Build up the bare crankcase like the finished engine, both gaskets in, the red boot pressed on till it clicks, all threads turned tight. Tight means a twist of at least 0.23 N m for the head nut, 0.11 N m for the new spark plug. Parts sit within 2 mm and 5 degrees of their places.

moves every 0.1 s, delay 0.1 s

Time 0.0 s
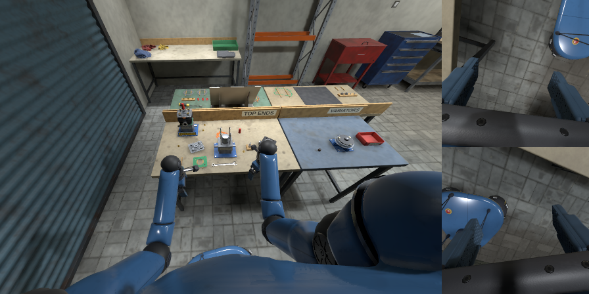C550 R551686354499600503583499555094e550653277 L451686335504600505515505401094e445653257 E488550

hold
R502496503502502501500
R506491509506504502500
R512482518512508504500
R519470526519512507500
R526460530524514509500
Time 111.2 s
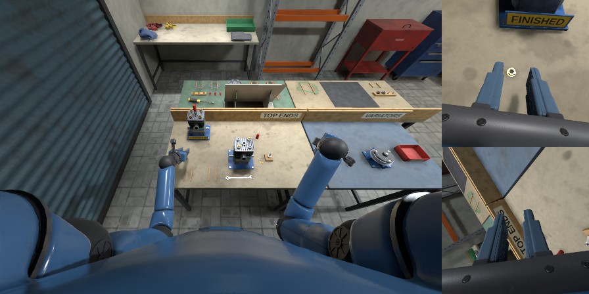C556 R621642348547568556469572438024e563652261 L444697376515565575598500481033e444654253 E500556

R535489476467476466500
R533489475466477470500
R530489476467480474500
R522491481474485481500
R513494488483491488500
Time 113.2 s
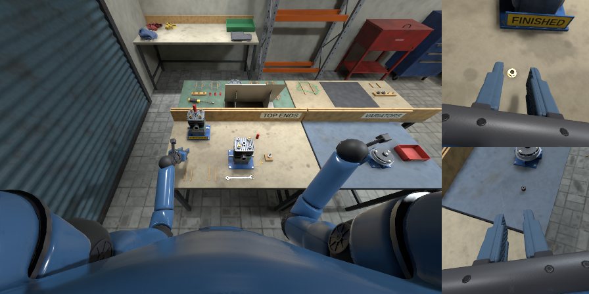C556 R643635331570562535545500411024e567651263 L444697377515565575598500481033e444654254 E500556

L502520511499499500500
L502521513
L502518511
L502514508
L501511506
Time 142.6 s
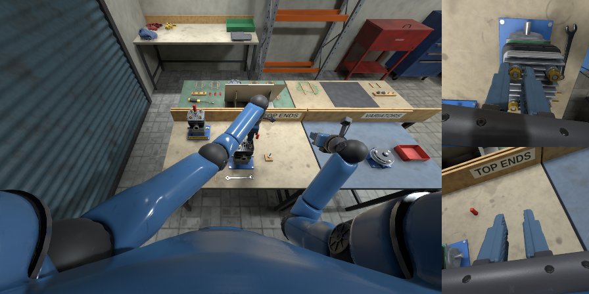C556 R609635356513562578599500484024e566652262 L540663374500600500496500400019e493606309 E500556

L500500500501489500500
hold
L499499500
hold
hold
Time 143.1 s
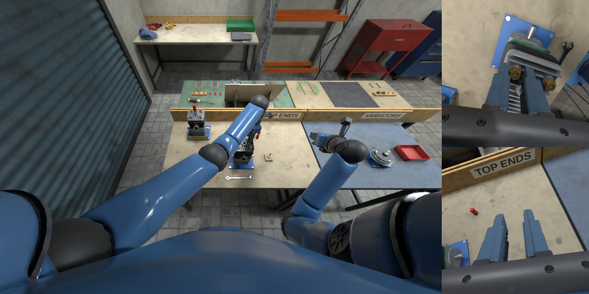C556 R609635356513562578599500484024e566652262 L540663374500600501515501401019e493606309 E500556

L500500500500500500490
hold
hold
hold
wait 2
L500500499500504500497
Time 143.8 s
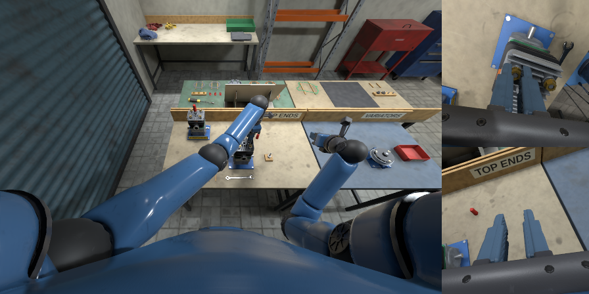C556 R609635356513562578599500484024e567652262 L540663374500600501515501401012e493606309 E500556

L500500499500524500497
L500500499500546500497
L500500499500555500497
L500500500500557500505
L500500500499557500500
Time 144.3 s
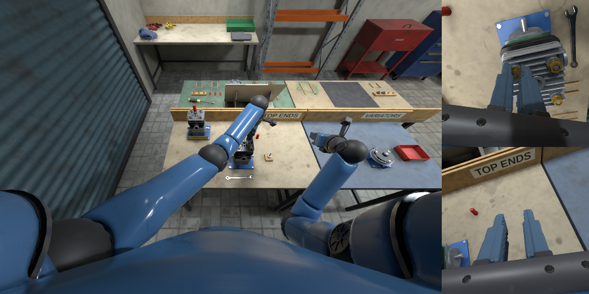C556 R609635356513562578599500484024e567652262 L540663374500600501449501414012e493607309 E500556

L500500500500557500500
L500500500500557500500
L500500500500557500500
L500500500500557500500
L501500500500558500500
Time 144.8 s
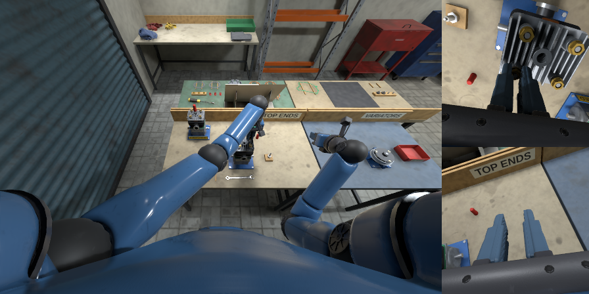C556 R609635356513562578599500484024e567652262 L540664374500600500400500505012e493607309 E500556

L501500500500557500500
L501500500500557500500
L501500500500557500500
L501500500501557500500
L501500500501558500500
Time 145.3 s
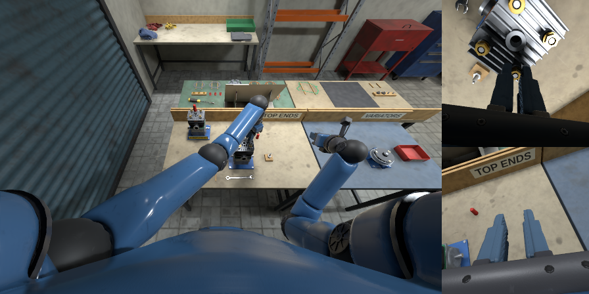C556 R609635356513562578599500484024e567652262 L540664374500600500449500586012e493606309 E500556

L501500500500557500500
L501500499500557500500
L501500499500557500500
L501500499500557500500
L501500499500557500500
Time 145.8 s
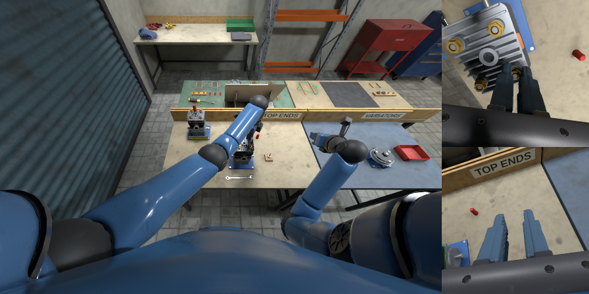C556 R609635356513562578599500484024e567652262 L540664374500600500562500579012e493606309 E500556

L501500499500557500500
L501500499500557500500
L501500499500558500500
L501500499500553500510
L501500499500533500507
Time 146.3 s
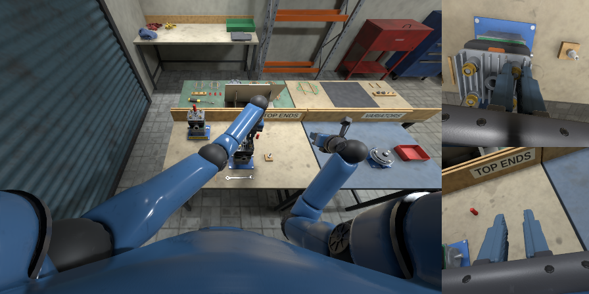C556 R609635356513562578599500484024e567652262 L540664374500600501598500482012e493606309 E500556

L501500499500512500500
hold
L500499500500496500500
L499499500500475500500
L499500500500454500500
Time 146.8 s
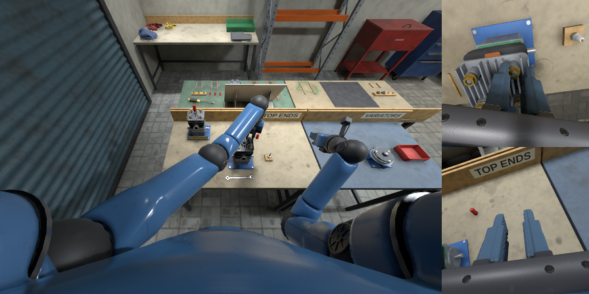C556 R609635356513562578599500484024e566652262 L540664374500600500596500470019e493606309 E500556

L499500500500445500500
L500499500500443500500
L500499499500443500500
L500500499500443499500
L500500500500443499500
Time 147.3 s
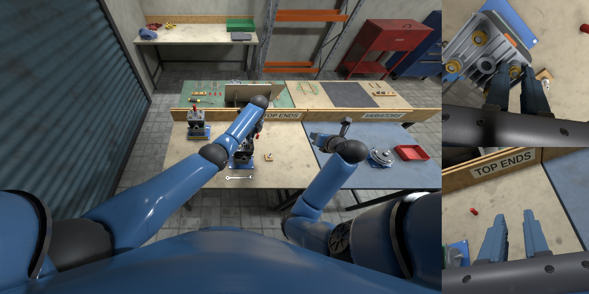C556 R609635356513562578599500484024e566652262 L540664374500600500573500568019e493606309 E500556

L500500500500443500500
L500500500500443500500
L500500500500443500500
L500499500500443500500
L500499499500443500500
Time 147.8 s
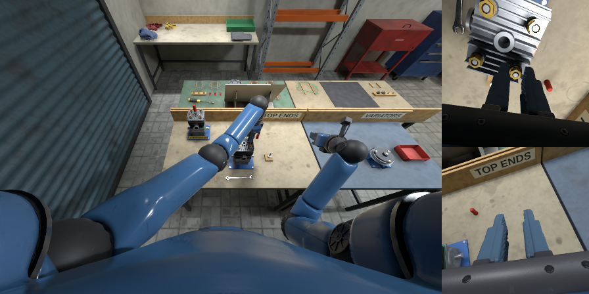C556 R609635356513562578599500484024e567652262 L540664374500600501473500596019e493606309 E500556

L500500499500443500500
L499500500500442500500
L499499500500443499500
L500500500500443499500
L500500500500443500500
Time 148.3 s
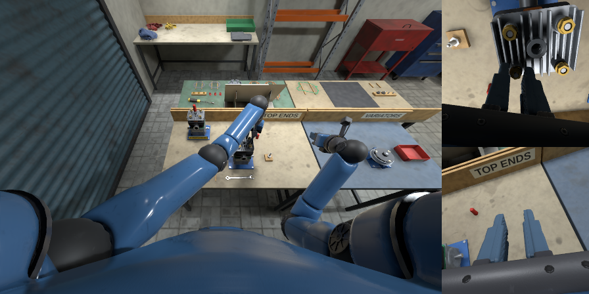C556 R609635356513562578599500484024e566652262 L540664374500600501402500521019e492607309 E500556

L500499500500443500500
L500499499500443500500
L500500499500443500500
L500500500500443499500
L500500500500443499500
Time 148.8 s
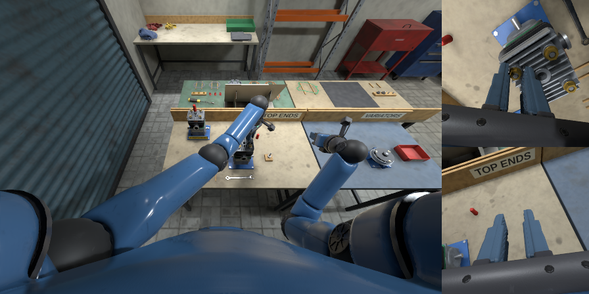C556 R609635356513562578599500484024e566652262 L540664374500600500437500423019e493606309 E500556

L500500500500443500500
L500499500500447500490
L500499500500467500500
hold
L500500499500498500500
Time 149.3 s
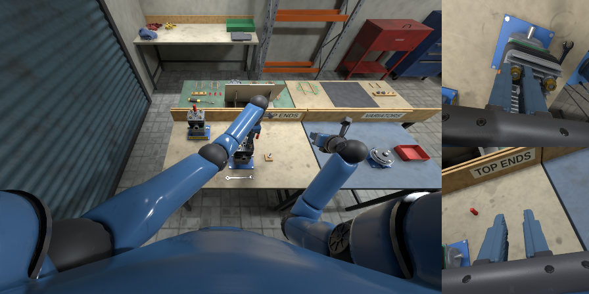C556 R609635356513562578599500484024e566652262 L540664374500600500515500401013e493606309 E500556

L500500499500504500500
L500500499500525500500
L500500499500546500497
L500500499500555500497
L500500500500557500497
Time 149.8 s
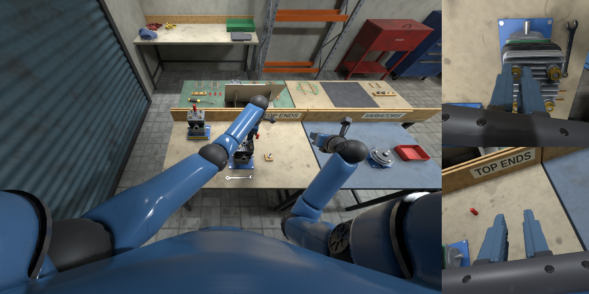C556 R609635356513562578599500484024e567652262 L540664374500600500469500405012e493606309 E500556

L500500500500557500497
L500500500500557500497
L500500500500557500505
L500500500500557500500
L500500500500557500500
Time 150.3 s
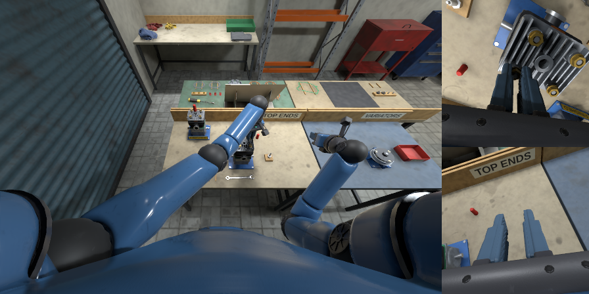C556 R609635356513562578599500484024e567652262 L540664374500600500401500484012e493606309 E500556

L501500500500557500500
L501500500500557500500
L501500500500557500500
L501500500500557500500
L501500500500557500500
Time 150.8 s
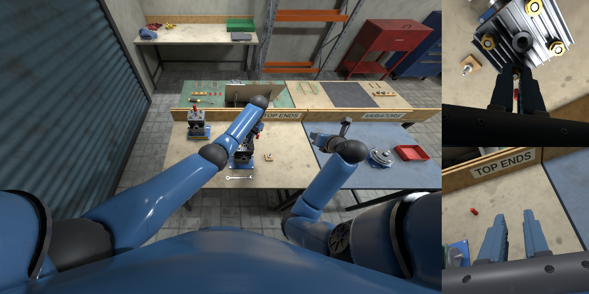C556 R609635356513562578599500484024e567652262 L540664374500600500440500580012e493606309 E500556

L501500500500557500500
L501500500500557500500
L502500500500557500500
L502500499500557500500
L502500499500558499500
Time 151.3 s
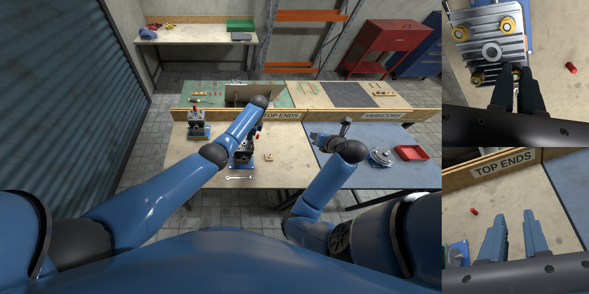C556 R609635356513562578599500484024e567652262 L540664374499600500543500590012e493606309 E500556

L501500499500557499500
L501500499500557500500
L501500499500557500500
L501500499500557500500
L501500499500553500500
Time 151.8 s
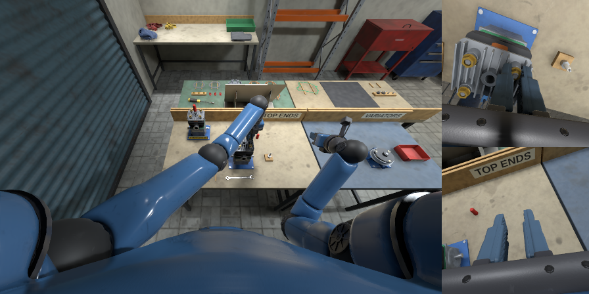C556 R609635356513562578599500484024e567652262 L540664374500600500600500503012e493606309 E500556

L501500499500533500500
L501500499500512500500
hold
hold
L500500499500500500510
L500500499500499500507
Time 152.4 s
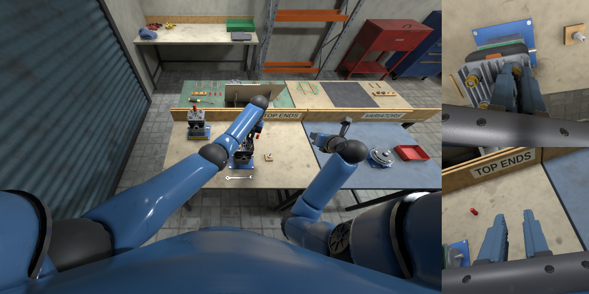C556 R609635356513562578599500484024e567652262 L540664374500600500593500463012e493606309 E500556

hold
hold
hold
hold
L500499500500496500500
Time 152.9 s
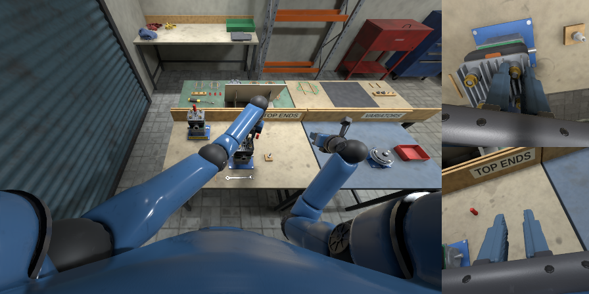C556 R609635356513562578599500484024e566652262 L540664374500600500593500464019e493606309 E500556

L500500500500476500500
L500500500500455500500
L500499500500445500500
L500499500500443499500
L500500499500443499500
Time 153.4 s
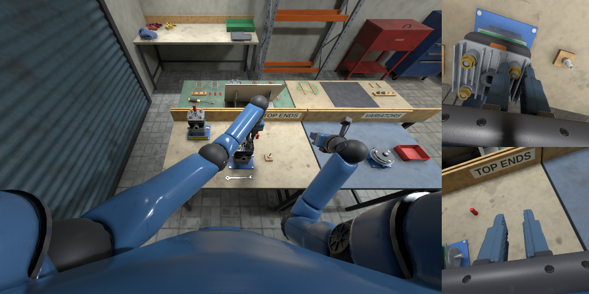C556 R609635356513562578599500484024e567652262 L540664374500600500598500521019e493606309 E500556

L499500499500443500500
L500499500500443500500
L500499500500443500500
L500500500500443500500
L500500500500443500500
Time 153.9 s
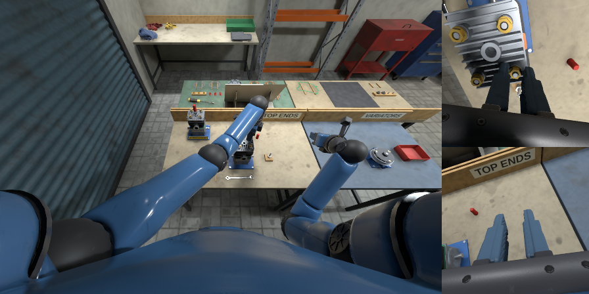C556 R609635356513562578599500484024e567652262 L540664374500600500527499596019e493607309 E500556

L500500500500443500500
L500500499500443500500
L500499499500443500500
L500499500500443499500
L500500500500443499500
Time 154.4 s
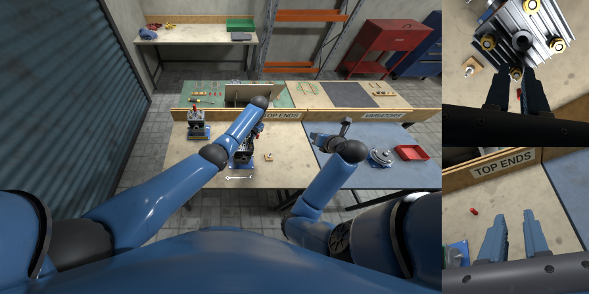C556 R609635356513562578599500484024e567652262 L540664374500600500427499569019e493606309 E500556

L499500500500442500500
L499500500500443500500
L500500500500443500500
L500500499500443500500
L500499499500443499500
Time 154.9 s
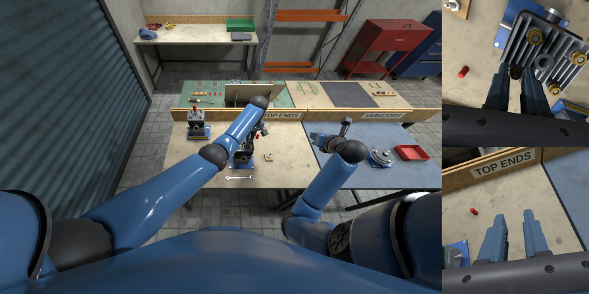C556 R609635356513562578599500484024e567652262 L540664374500600500406500467019e493606309 E500556

L500499500500443499500
L500500500500443500500
L500500500500443500500
L500500500500447500490
L500499500500467500500
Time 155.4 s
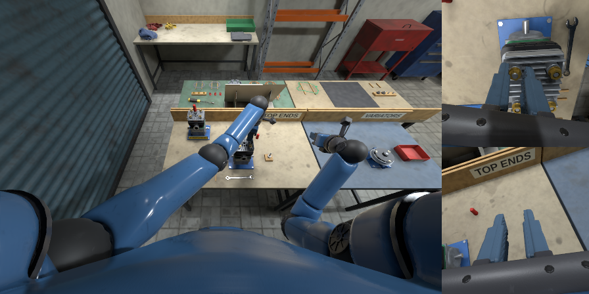C556 R609635356513562578599500484024e567652262 L540664374500600500486500401019e493606309 E500556

L500499500500488500500
hold
L500500499500504500500
L500500499500525500500
L500500499500546500497
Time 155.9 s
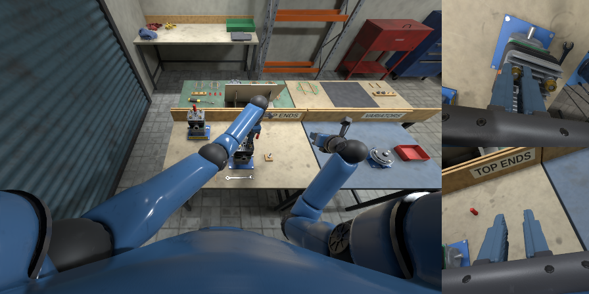C556 R609635356513562578599500484024e567652262 L540664374500600500513500401012e493606309 E500556

L500500499500555500497
L500500500500557500497
L500500500500557500497
L500500500500557500505
L500500500500557500500
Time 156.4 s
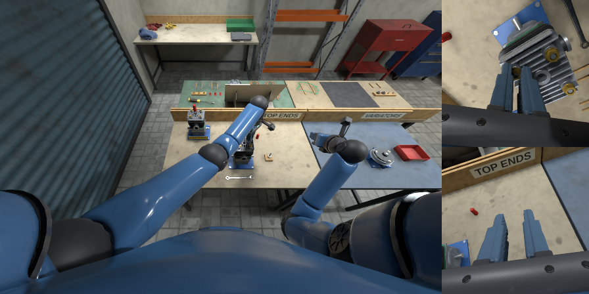C556 R609635356513562578599500484024e567652262 L540664374500600500424500435012e493606309 E500556

L500500500500557500500
L500500500500557500500
L501500500500557500500
L501500500500558500500
L501500500500558500500
